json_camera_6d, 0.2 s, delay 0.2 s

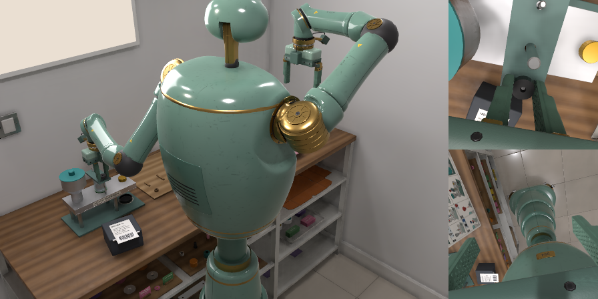R 250 -214 1469, 3 88 48, 68 34 -65, 110. L -469 97 1736, 3 88 48, 76 -33 56, 23. Base. Camera 1113, -3 -87 -48
{"right": {"position": [0.250, -0.214, 1.469], "rotation": [0.736, -0.344, 0.583, 0.676, 0.340, -0.654], "gripper": 0.110}, "left": {"position": [-0.469, 0.097, 1.736], "rotation": [-0.652, -0.351, 0.672, 0.757, -0.333, 0.562], "gripper": 0.023}, "base": [0.000, 0.000, 0.000]}

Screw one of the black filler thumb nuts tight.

{"right": {"position": [0.250, -0.214, 1.469], "rotation": [0.736, -0.344, 0.582, 0.676, 0.341, -0.653], "gripper": 0.110}, "left": {"position": [-0.468, 0.098, 1.736], "rotation": [0.189, -0.481, 0.856, 0.982, 0.069, -0.178], "gripper": 0.017}, "base": [0.000, 0.000, 0.000]}
